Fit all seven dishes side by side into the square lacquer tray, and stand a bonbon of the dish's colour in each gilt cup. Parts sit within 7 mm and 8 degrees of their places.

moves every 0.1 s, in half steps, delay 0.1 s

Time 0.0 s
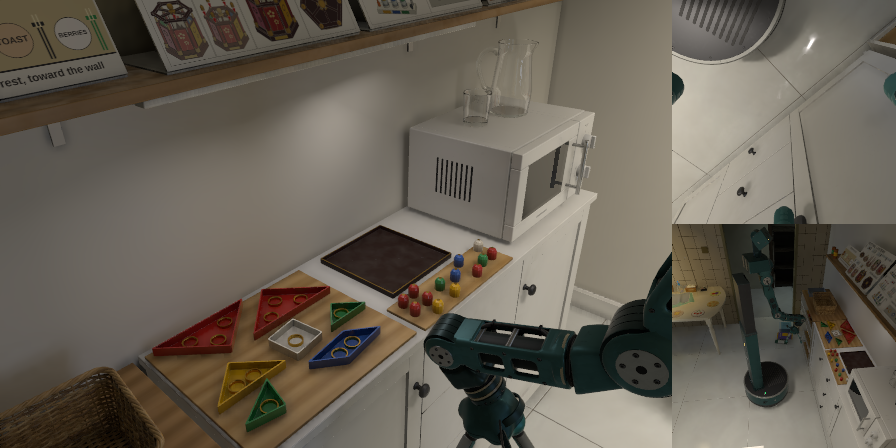C528 R553696399500600500411500545148t500416653i573542653m427542653e586612371

hold
R492496509503492503500t500506500i495497500m505497500
R481488523507480504500t500512500i490494500m510494500
R465470541515460504500t500511500i490494500m510494500
R450450560522438505500t500508500i491495500m509495500
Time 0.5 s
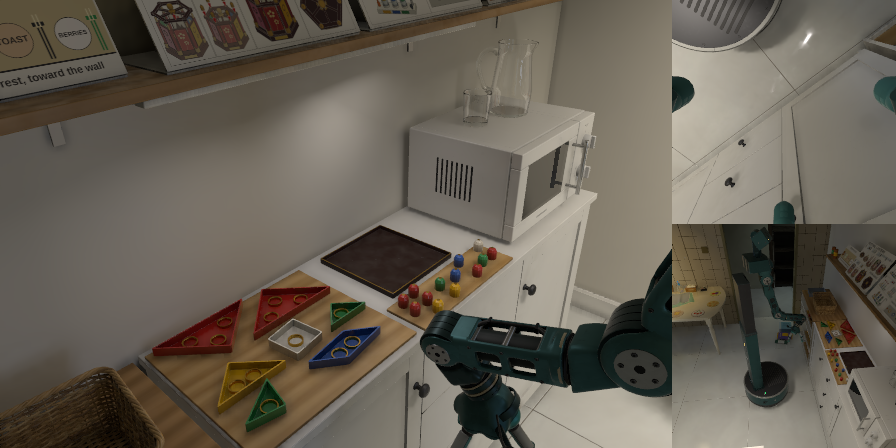C528 R549693404497600506405496530130t500427653i563536653m437536653e585612371

R440430568525428498500t500506500i491495500m509495500
R439412563526424491500t500505500i497498500m503498500
R442400553527426484500t500506500i497498500m503498500
R449392546528432476500t500498500i496498500m504498500
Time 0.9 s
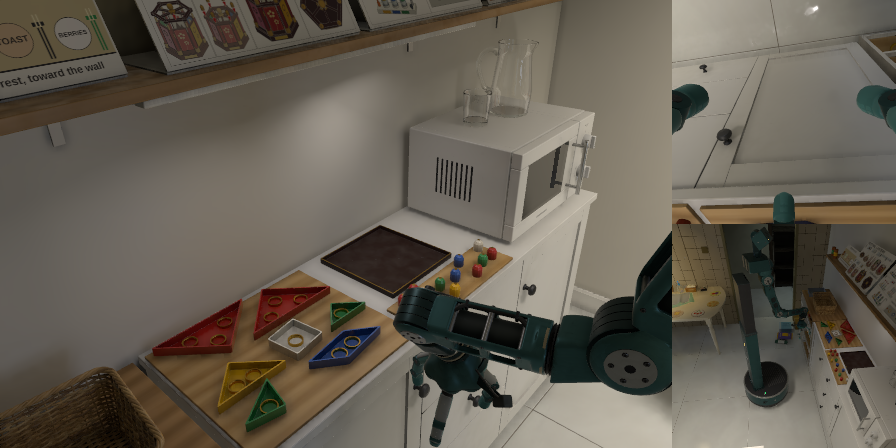C528 R536675418495598521403501474115t500434653i557533653m443533653e580611371

R455386535529440472500t500507501i483490500m517490500
R462382526527444468500t500502500i499499500m501499500
R469378515527450465500t500506500i496498500m504498500
R475376508528458464500t500499499i507504499m493504499
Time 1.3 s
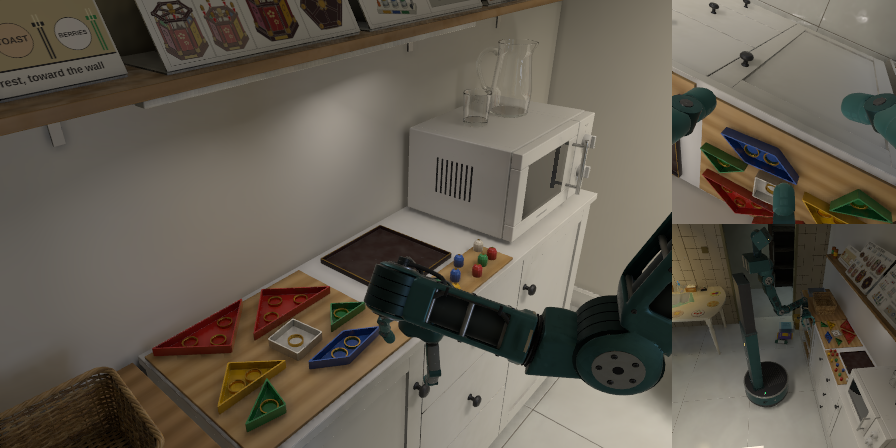C528 R528649425504592540426530440101t500438653i549528653m451528653e574610369

R479376500527464462500t500499499
R483380496525470461500
R490404494521478466500
R494436495515486476500
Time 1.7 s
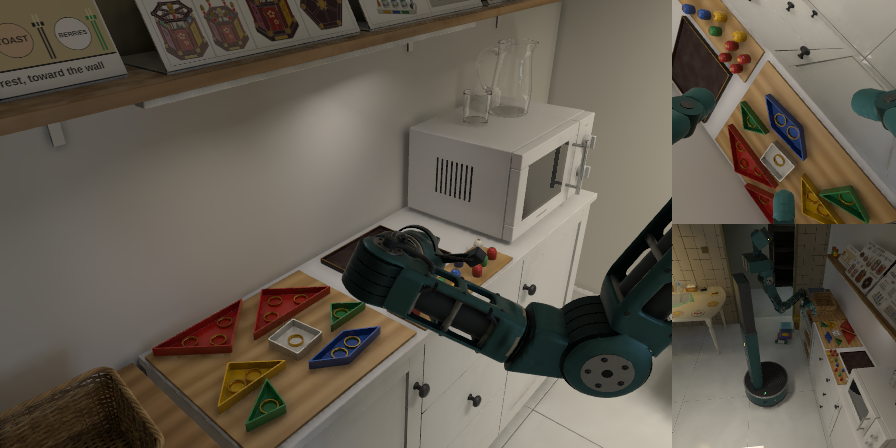C528 R525624424517580558453558433108t500437652i553531652m447531652e568608367

R497464497509492486500
R498486499
hold
hold
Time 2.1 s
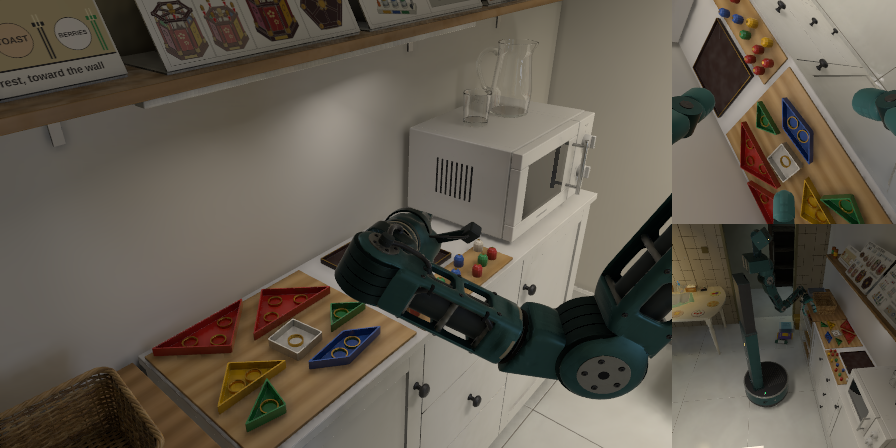C528 R524619424519577561459563434108t500437652i554531652m446531652e567607366

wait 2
B500500496
B500500487
B500500474
B500500462
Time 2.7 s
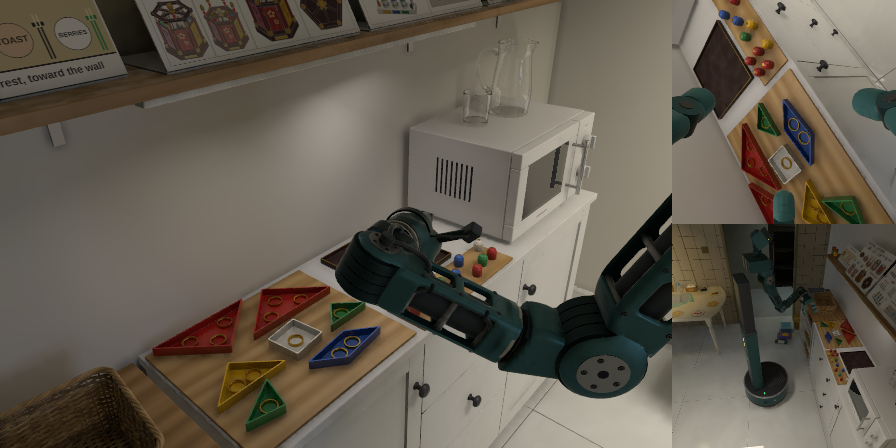C528 R526619426521577561457563435108t500437652i554531652m446531652e568607368

R503500503 B500500450
B500500441
B500500433
R502500501 B500500428
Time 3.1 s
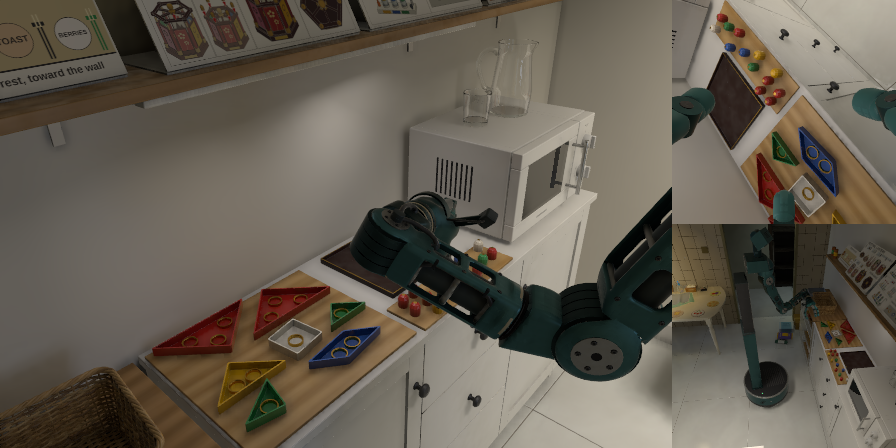C528 R537619438528577558449563442108t500437652i554531652m446531652e571607374

B500500425
B500500424
B500500425
R500500500 B500500428
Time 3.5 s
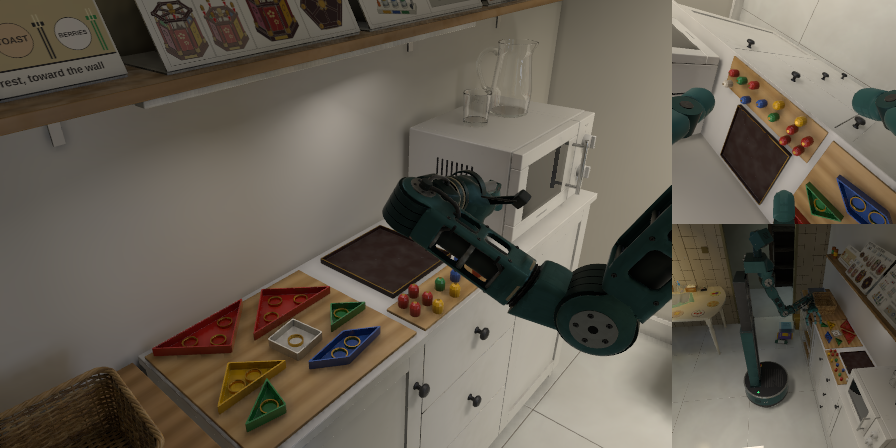C528 R562619456542577549436563456108t500437652i554531652m446531652e579607386

B500500434
B500500442
R498500499 B500500452
B500500463
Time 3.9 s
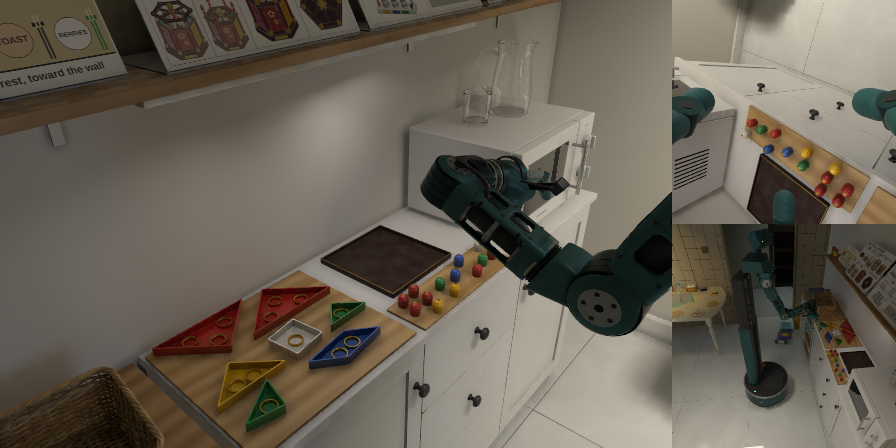C528 R583619465550577540429563469108t500437652i554531652m446531652e586607393

B500500475
R497500500 B500500488
R496500499 B504500497
B514500501
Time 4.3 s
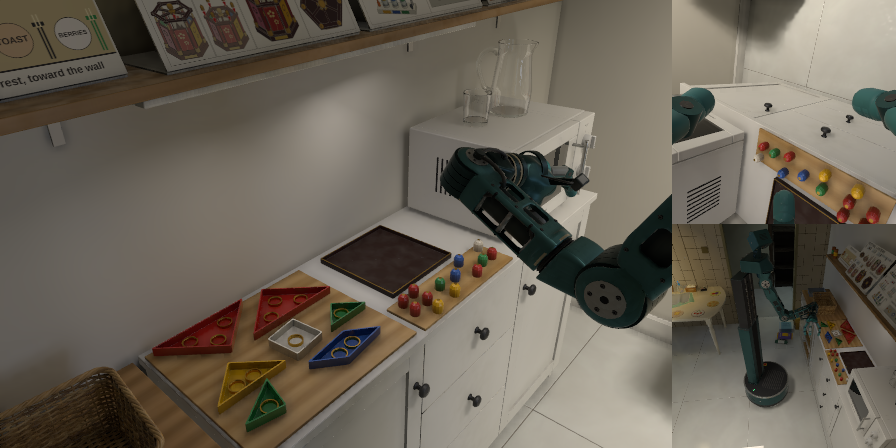C528 R590619467553577536427563474108t500437652i554531652m446531652e588607395

B526500501
B538500501
B548500500
B556500500
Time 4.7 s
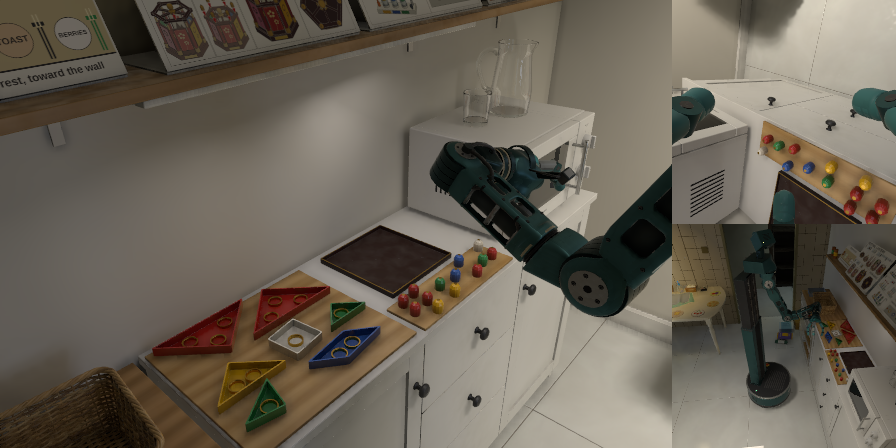C528 R584618478553577537427563474108t500437652i554531652m446531652e581607409

B561500500
B564500500
B564500500
B562500500
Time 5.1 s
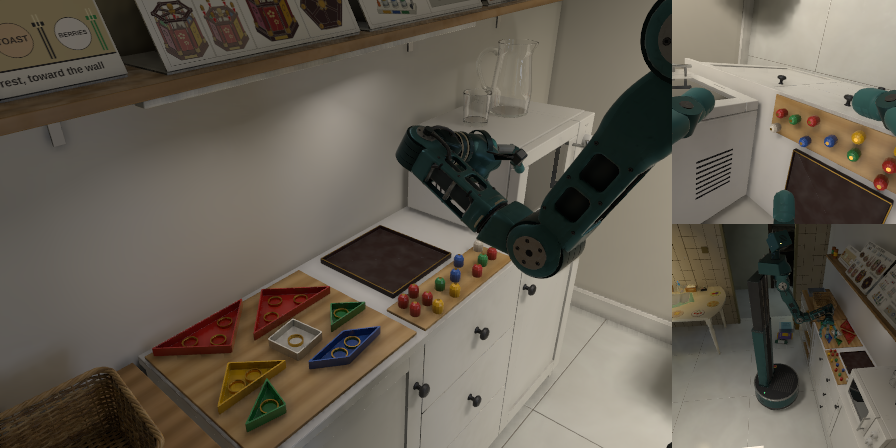C528 R573619503553577537427563474108t500437652i554531652m446531652e569607434

B557500500
B550500500
R503498497 B541500500
B531500500
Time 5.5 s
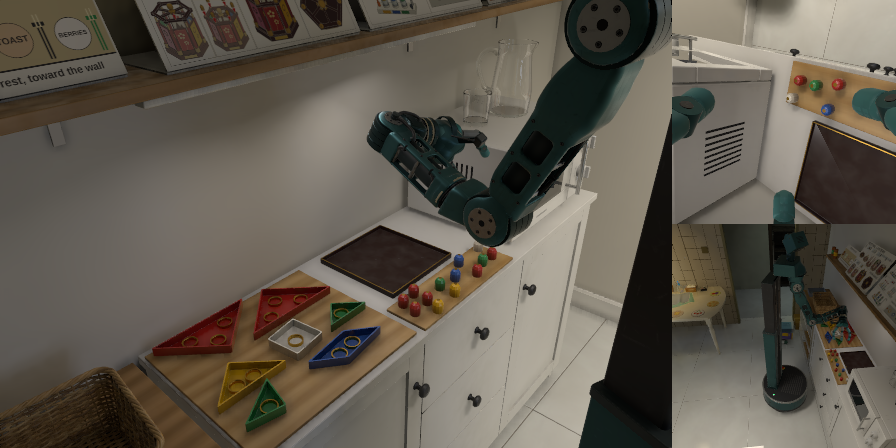C528 R562619525553577536427563473108t500437652i554531652m446531652e560607454

B519500500
B506500502
B500500514
B499500532
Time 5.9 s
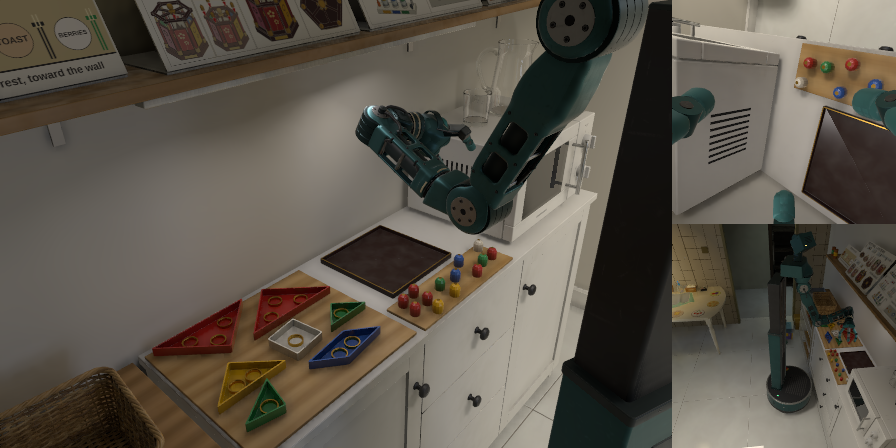C528 R559619531553577536427563473108t500437652i554531652m446531652e557607457

R498498496 B500500548
B500500555
B500500553
B500500541
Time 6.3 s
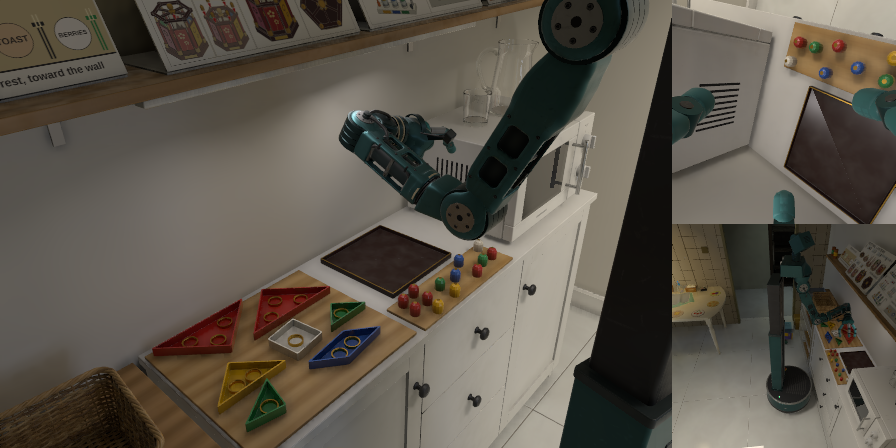C528 R545619525548577543431563465108t500437652i554531652m446531652e553607453

B500500523
hold
R504500501
hold
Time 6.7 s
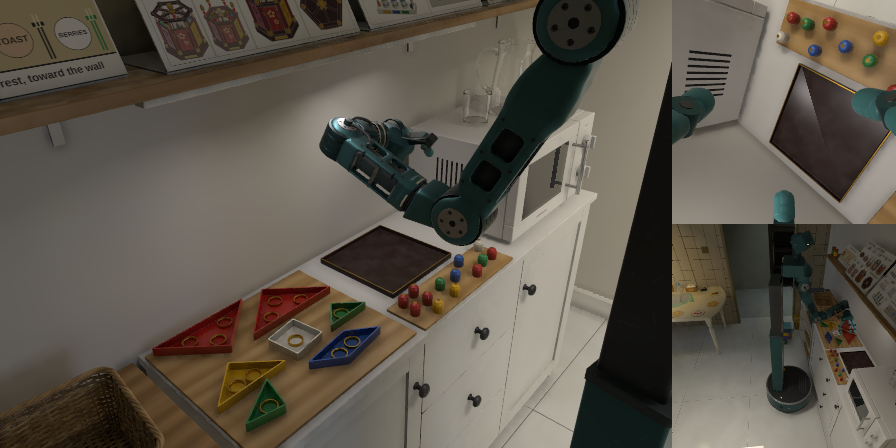C528 R536619521544577547434563459108t500437652i554531652m446531652e550607450

hold
hold
hold
R501498498
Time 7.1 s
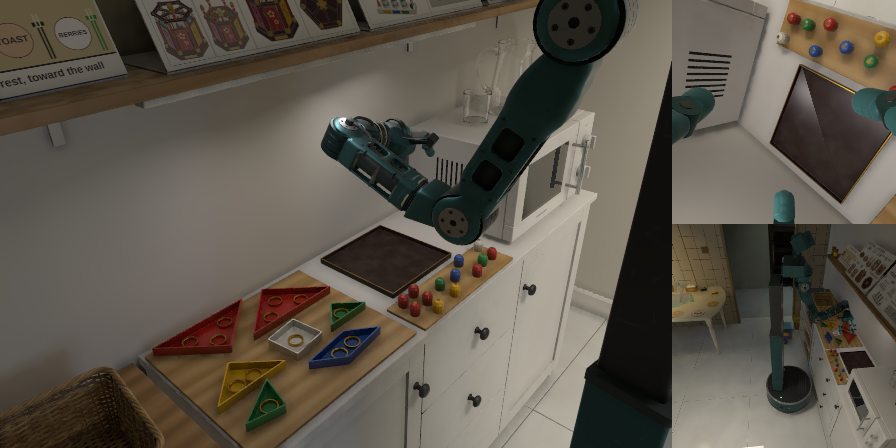C528 R537619522544577547434563459108t500437652i554531652m446531652e550607450

hold
hold
R498500499t500503500i499499500m501499500
R490504484497492503500t500509500i494497500m506497500
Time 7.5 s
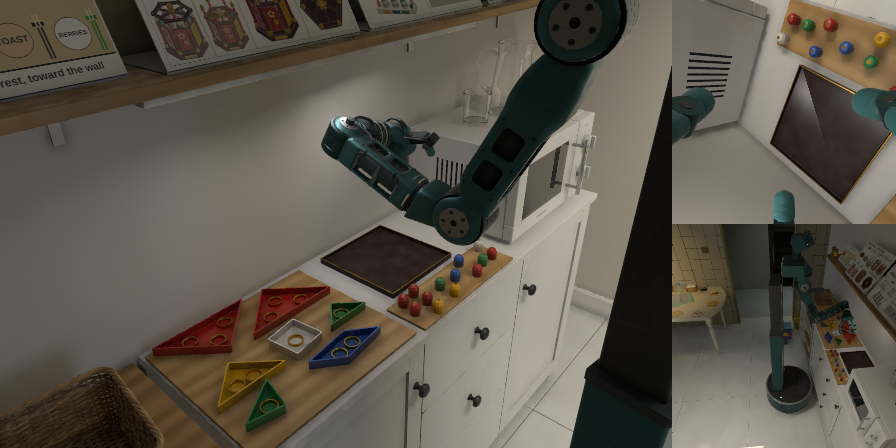C528 R537619522544577547434563459108t500437652i554531652m446531652e550607450

R477508465494482508500t500514500i489494500m511494500
R459514437490470515500t500510500i489494500m511494500
R446520415486460517500i489494500m511494500
R441524406482454519500t500503500i490494500m510494500
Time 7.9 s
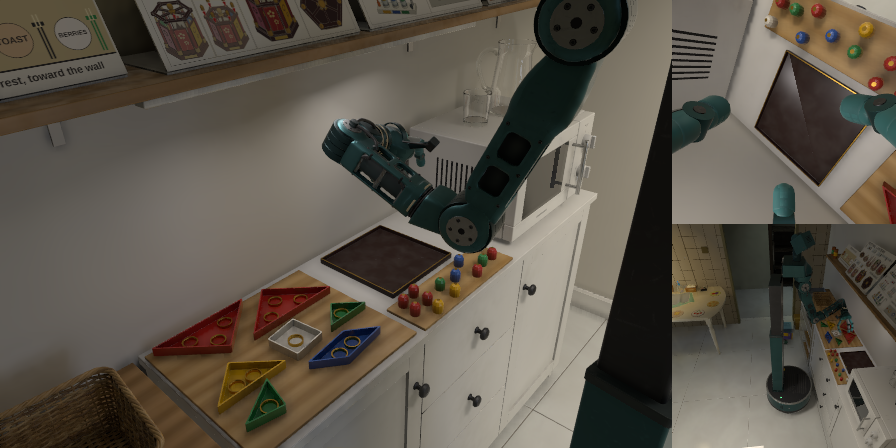C528 R530621512530582548437555445083t500450652i543525652m457525652e555610442

R439528404479454519500t500508500i490494500m510494500
R438530406479454516500t500512500i490494500m510494500
R437532407477454515500t500512500i490494500m510494500
R438536409474454512500t500512500i490494500m510494500
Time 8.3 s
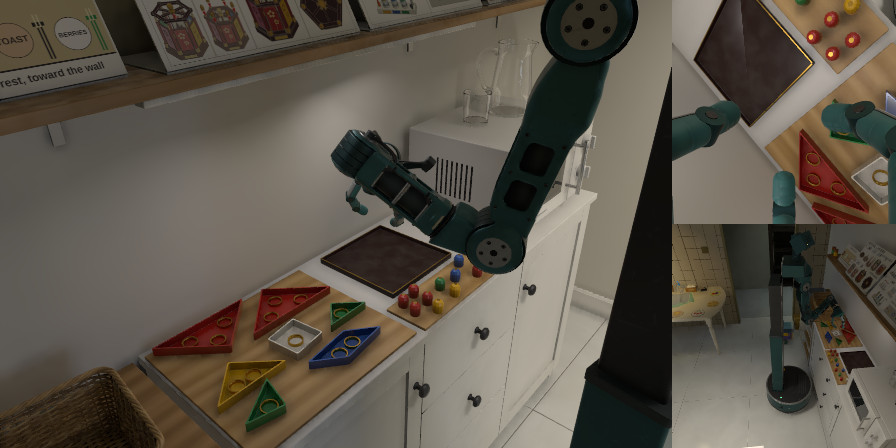C528 R516628491504591542455539419057t500461652i531518652m469518652e562613434

R438538409474454509500t500512500i490494500m510494500
R437538410474454509500t500512500i490494500m510494500
R437540410475454508500t500512500i494497500m506497500
R439540414475456505500t500505500i495497500m505497500
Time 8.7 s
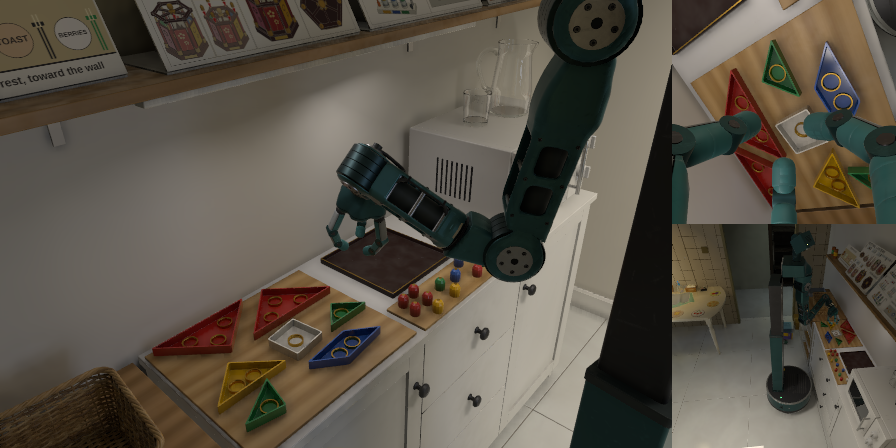C528 R502636471486596522484520403029t500476653i519511653m481511653e565614431

R442538420475460502500t500505500
R457530440480468502500t500505498i492496497m508496497
R471520463487480502500t500502500i499499500m501499500
R486510483493490502500
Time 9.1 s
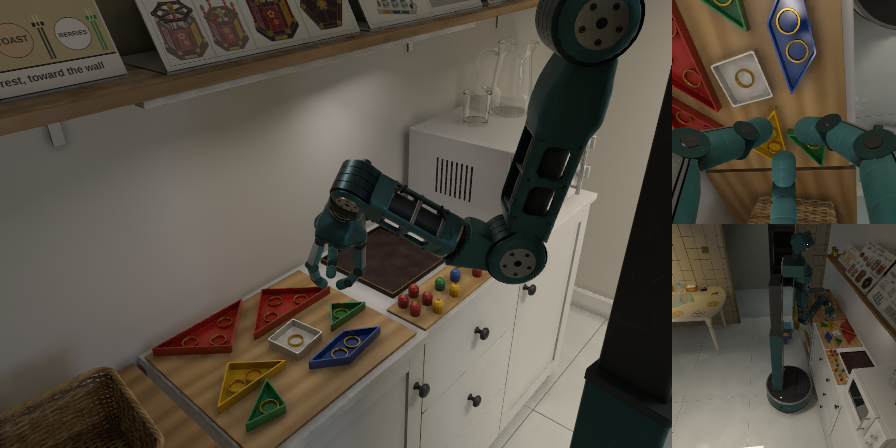C528 R491643455481598503510505401015t500484652i513508651m487508651e564613431

hold
hold
hold
R500500500
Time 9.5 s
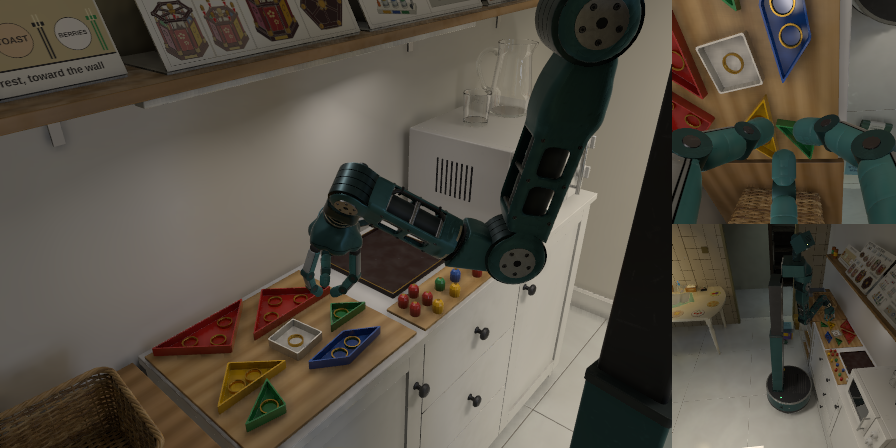C528 R490644454481598501513503401018t500482653i515508652m485509652e564613431

hold
R500506500e500506500
R500518500e500518500
R500532500e500532500
R500544500e503540500
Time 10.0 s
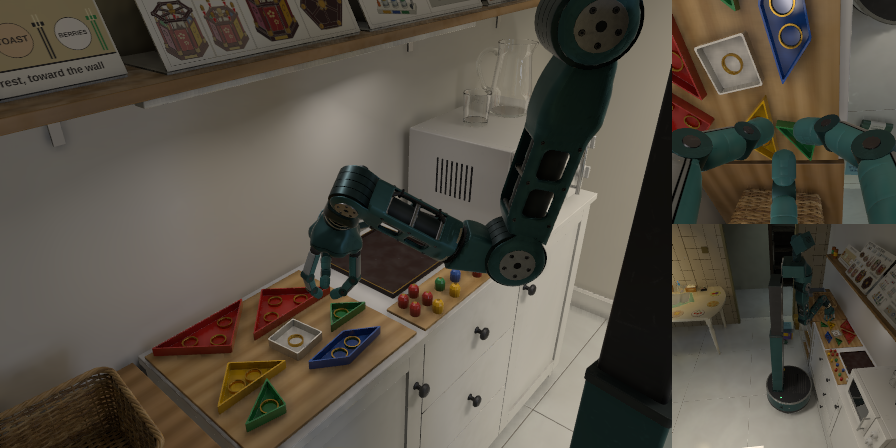C528 R490647454481598501513503401018t500482653i515509652m485509652e564617431

R500552500e506542500
R500548500e503542500
R500540500e500542500
R500538500e500542500
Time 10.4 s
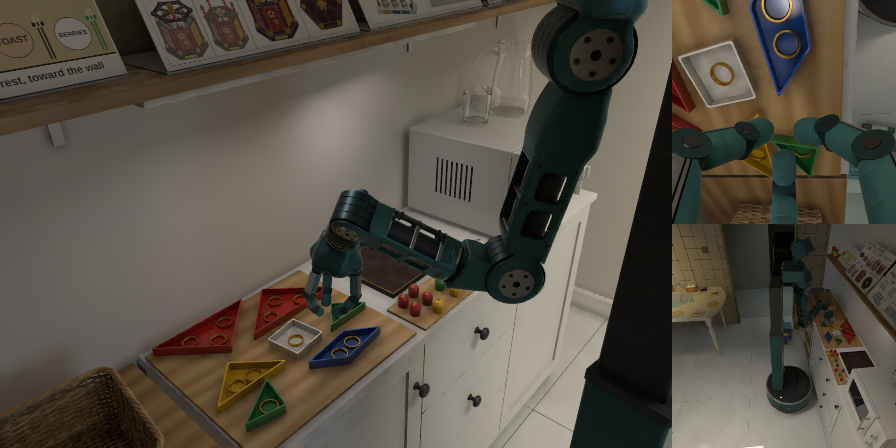C528 R490657454481598501513503401018t500482653i515509652m485509652e565626431

R500540500e500542500
R500544500e500542500
R500542500e500542500
R500540500e500542500
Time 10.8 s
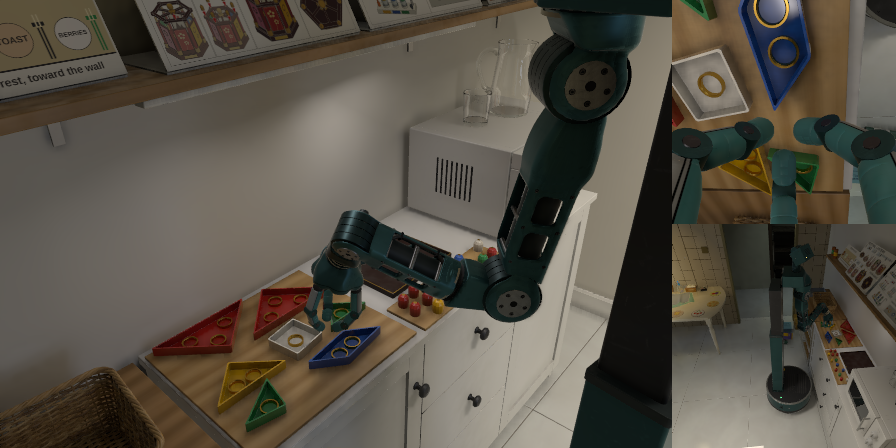C528 R490666454481598501513503401018t500482653i515509652m485509652e565635431

R500540500e500542500
R500540500e500542500
R500540500e500542500
R500540500e500542500
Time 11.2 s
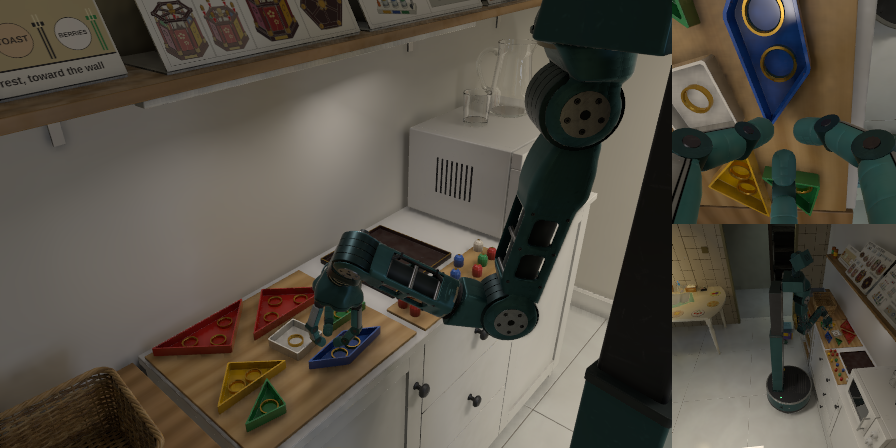C528 R490675454481598501513503401018t500482653i515509652m485509652e565645431

R500532500e497540500
R500520500e494532500
hold
hold
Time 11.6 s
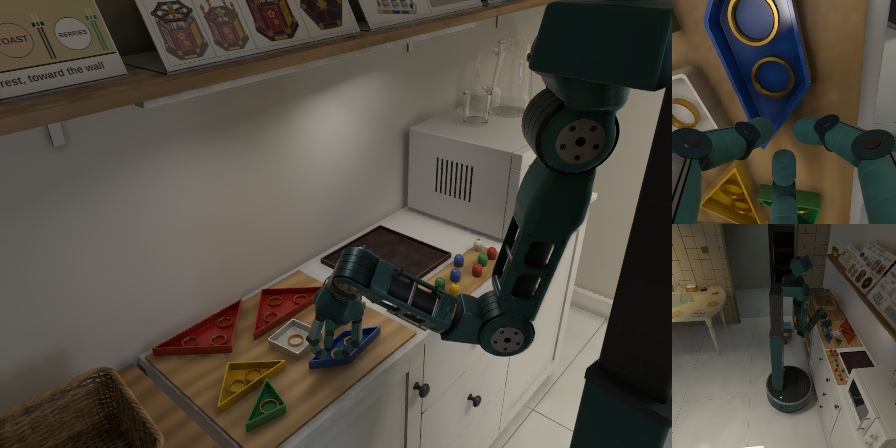C528 R490681454481598501513503401018t500482653i515509652m485509652e564651431

hold
hold
hold
R500520500
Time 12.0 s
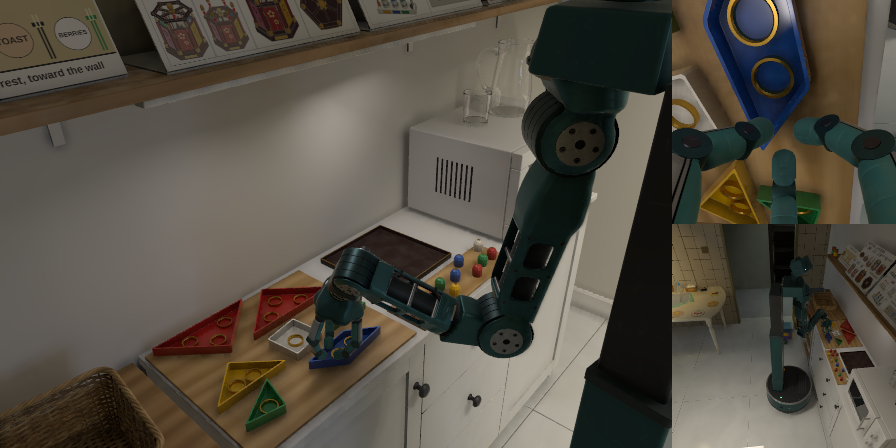C528 R490681454481598501513503401018t500482653i515509652m485509652e564651431

R501538498
R503540500
R500528500
R500514500
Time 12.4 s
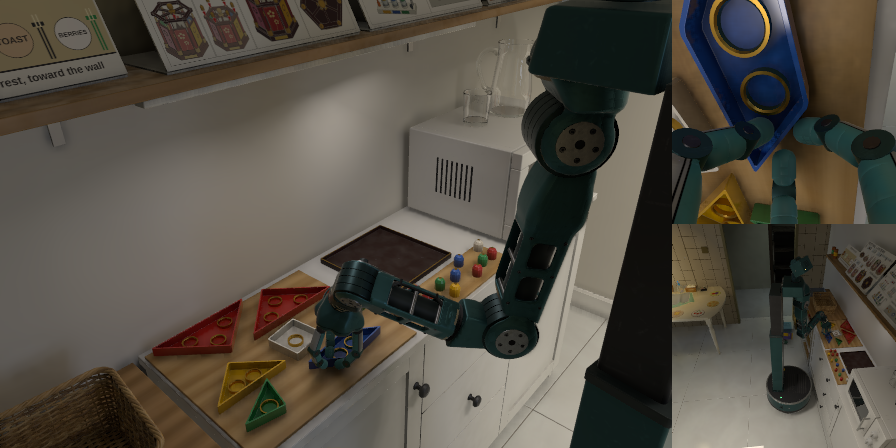C528 R490688454481598501513503401018t500482653i515509652m485509652e566651431

hold
hold
R500502500t500505500i496498500m504498500
hold
Rt500505500i495497500m505497500
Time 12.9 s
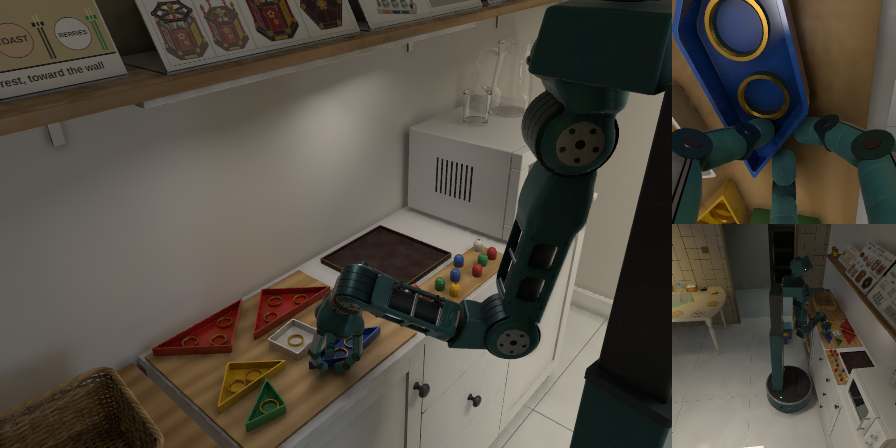C528 R490689454481598501513504401014t500485653i513508653m487508653e567651431

Rt500505500i495497500m505497500
Rt500501500i495497500m505497500
Ri495497499m505497499
Rt500503499i497498499m503498499
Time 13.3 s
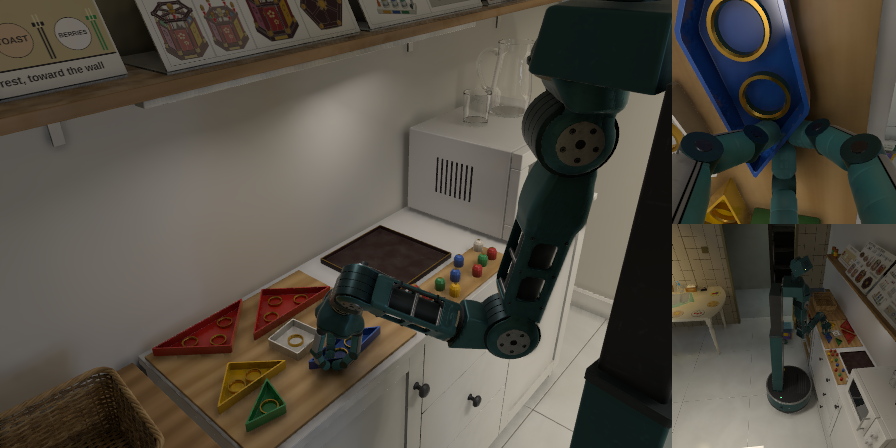C528 R490688454480598501513504401006t500487653i509505654m491505653e567651430

Rt500512495i488493492m512493492
Rt500520489i478487483m522487483
Rt500525484i472484476m528484476
R500498500t500524485i474485478m526485478
R500490500i474485478
R500480500
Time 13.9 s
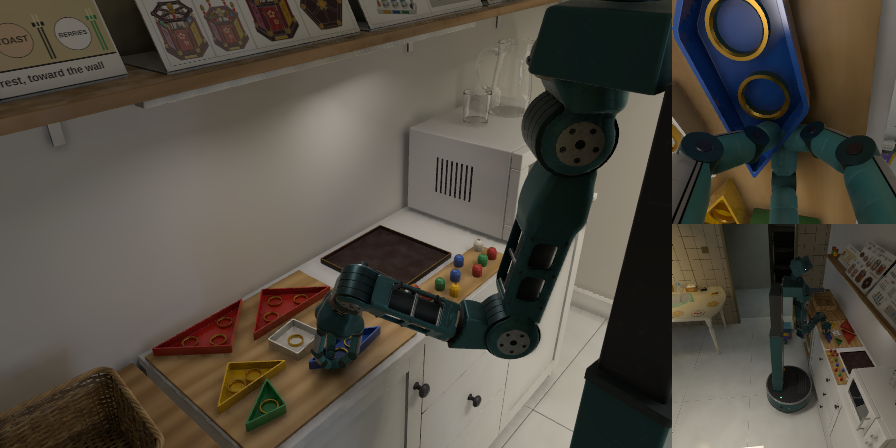C528 R490688454481598501513504401000t500489652i506503651m494503651e566651431

R500472500
R501460524500502500500
R502446562
R504446595500504500500
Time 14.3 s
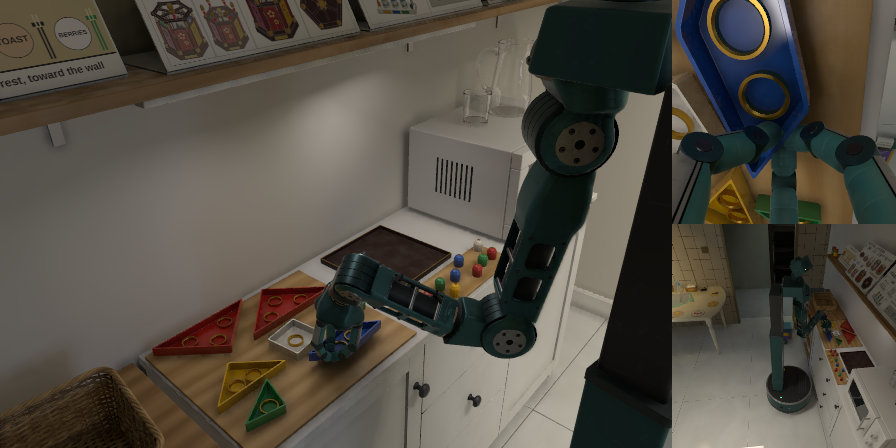C528 R490683455481598501512503401000t500489652i506503651m494503651e565651431

R507460613500504500500
R507472621500504500500
R509480623501504498500
R509486623503504500500
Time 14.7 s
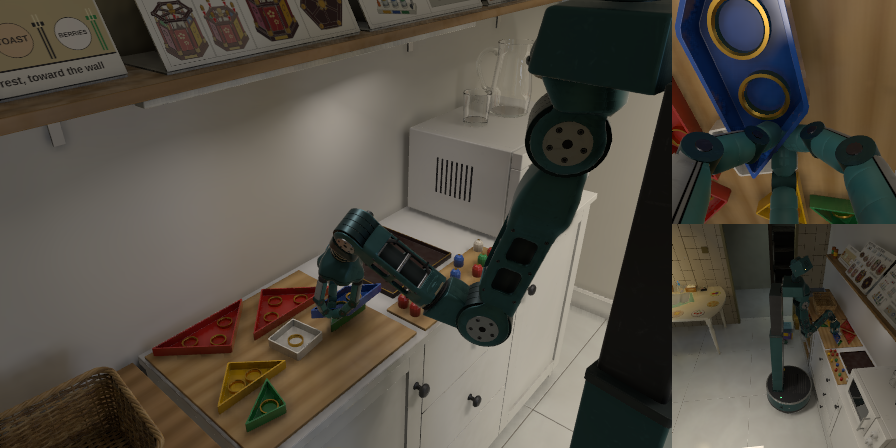C528 R492673482481598500509502400000t500489652i506503651m494503651e556648441

R507492621503504500500
R506496623503504500500
R506498623502506501500
R506502623502506501500
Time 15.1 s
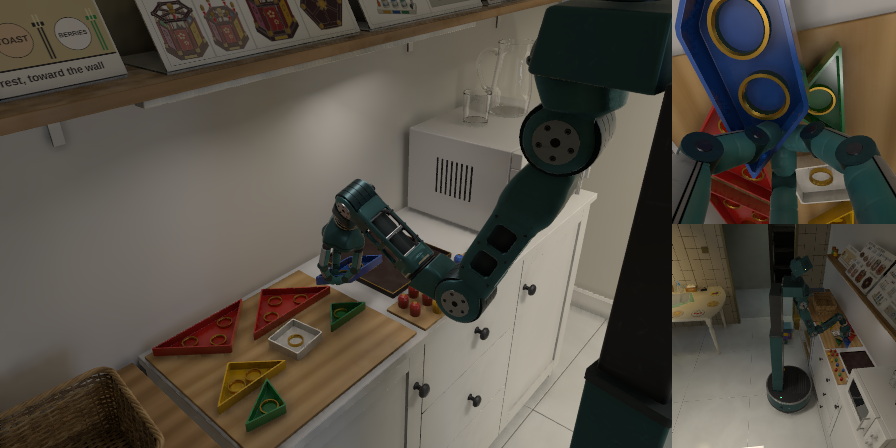C528 R494671509481598501506503400000t500489652i506503651m494503651e550644454

R506506623
R507512621503504500500
R506518620503506500500
R505524612
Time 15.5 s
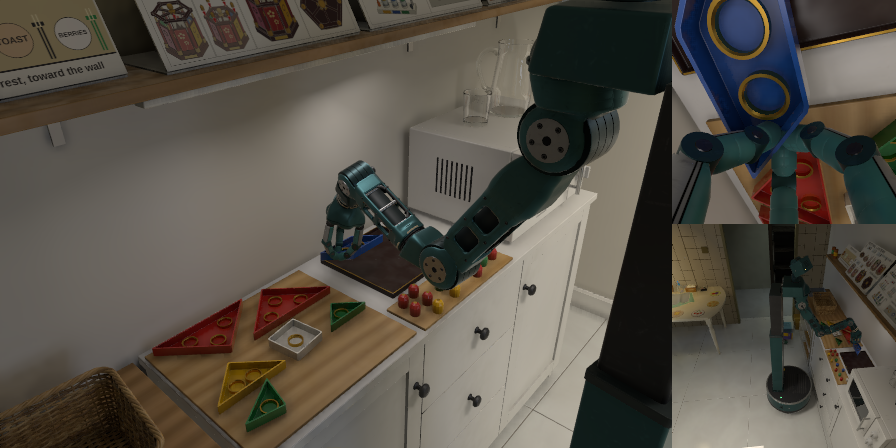C528 R496673535481598502503502400000t500489652i506503651m494503651e546635470

R504530598502504501500
R502532572
R499530541
R499522517
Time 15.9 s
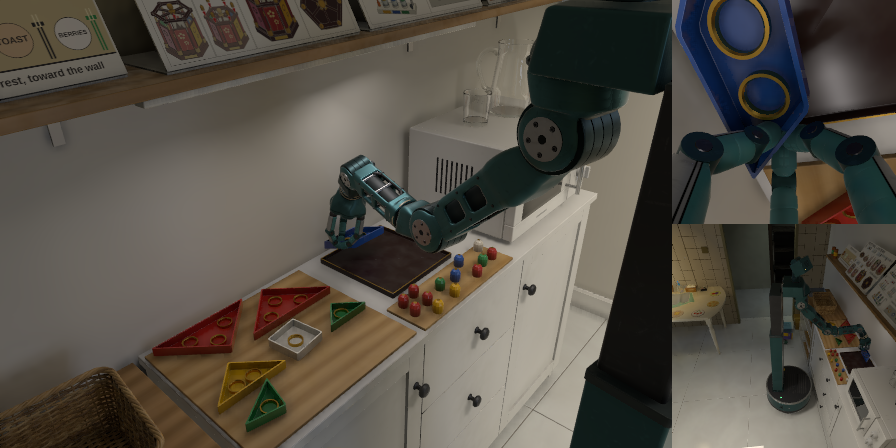C528 R497680554481598502501502400000t500489652i506503651m494503651e544626481

hold
R497502497
hold
hold
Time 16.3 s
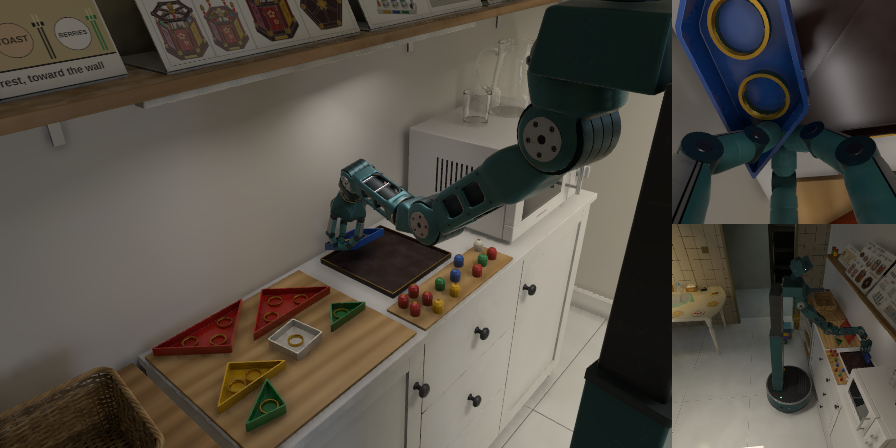C528 R497682556481598503501503400000t500489652i506503651m494503651e544626481

hold
R498506499504500498500
R497514500507500495500
R498520499
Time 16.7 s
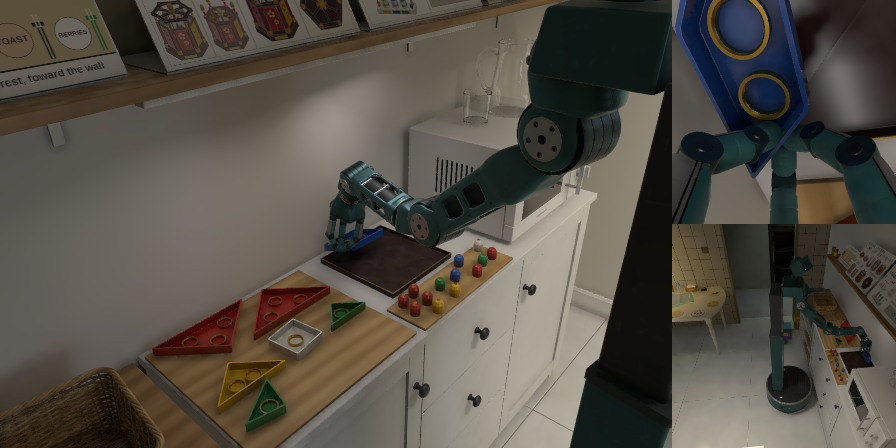C528 R496683556482598505501505400000t500489652i506503651m494503651e544626480

R500522500
R500524500
R500522500
R499518502
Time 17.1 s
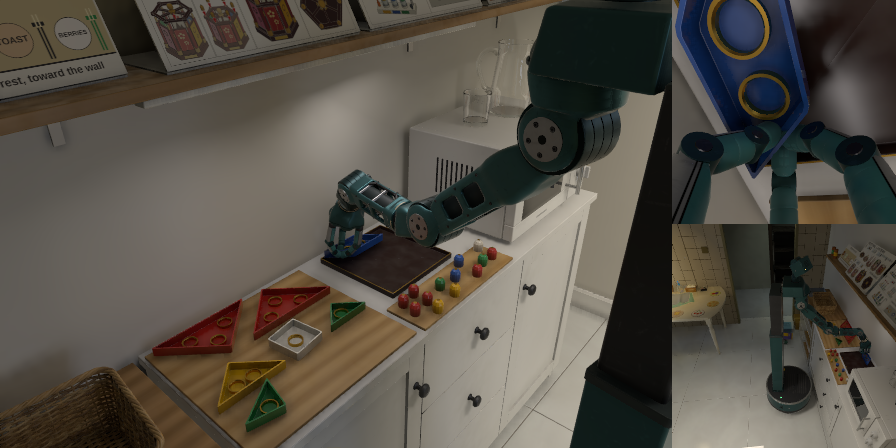C528 R496688556483598505501506400000t500489652i506503651m494503651e543626480

R497512503
hold
hold
hold
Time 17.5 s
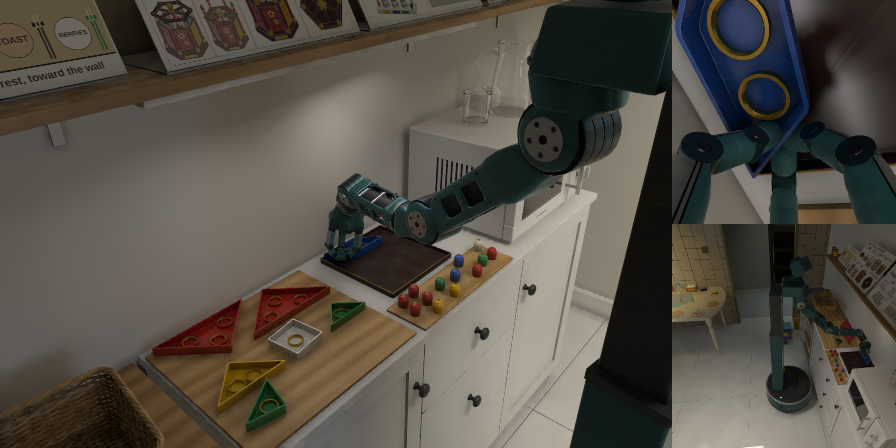C528 R496690556483598506501506400000t500488653i506503652m494503652e543625481

hold
Rt500513494i486492491m514492491
Rt500501500i499500500m501500500
Rt500499500i501500500m499500500
Rt500499499i501501499m499501499
Rt500498499i501501499m499501499
Rt500498500i502501500m498501500
Rt500494500i507504500m493504500
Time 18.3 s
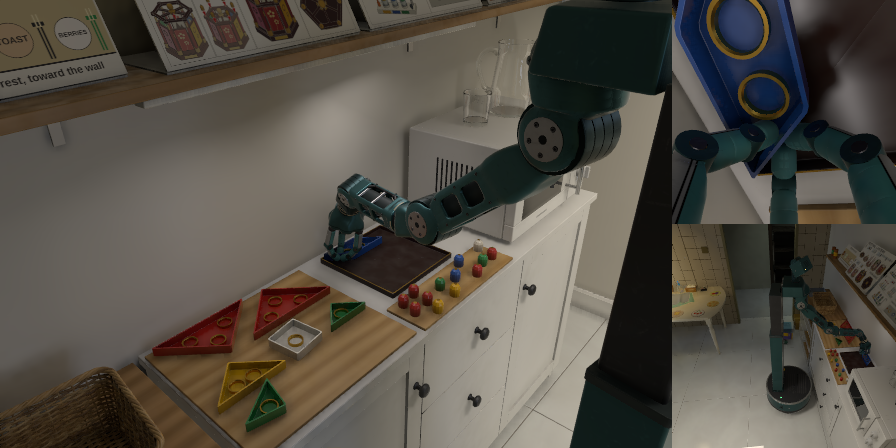C528 R496690556483598506501506400006t500486652i508505651m492505651e543625481

Rt500494500i508505501m492505501
Rt500494500m494503501
Ri502501501m498501501
R500496500t500497501
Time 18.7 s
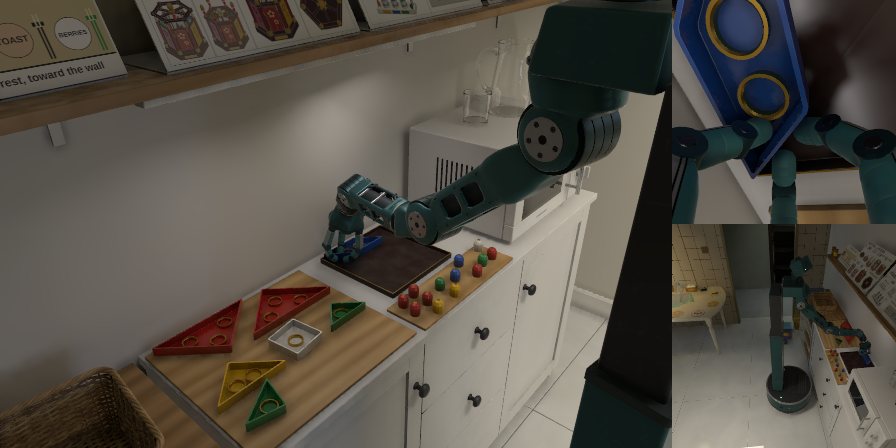C528 R496690556483598506501506400020t500480652i516509652m485509652e543625481

R500486500
R500474500t500500501
R499464502t500504500
R492468475
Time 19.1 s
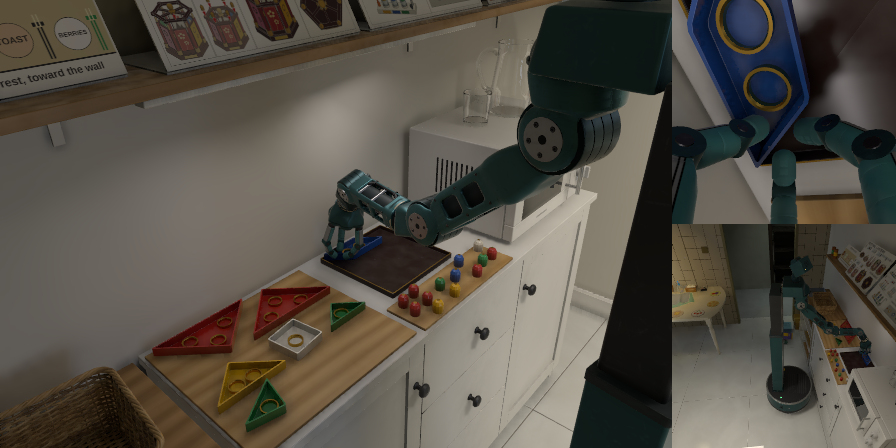C528 R496686556483598506501506400021t500479653i515509653m485509652e543626481

R481478429501500498500
R472488390
R470490378501500498500
R468492376501498498500
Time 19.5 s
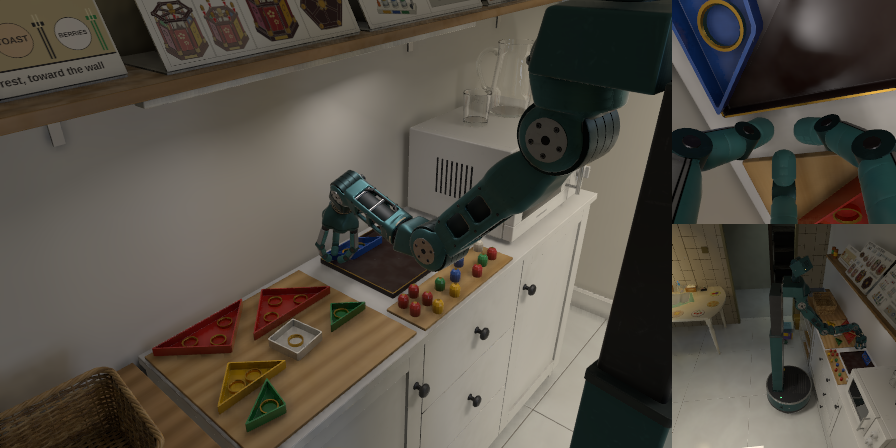C528 R491681536483598507501508400018t500483652i515509652m485509652e544636466

R468494379501498498500
R468494379501500498500
R468494376501500498500
R468496376501500498500
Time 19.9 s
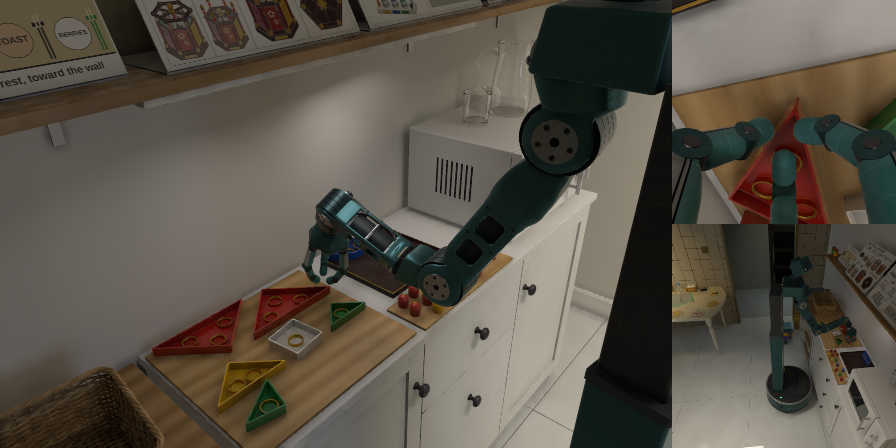C528 R484679510484598509501510400018t500483652i515509652m485509652e546643451

R470498378501500498500
R470498378503498497500
R467498378
R468500379
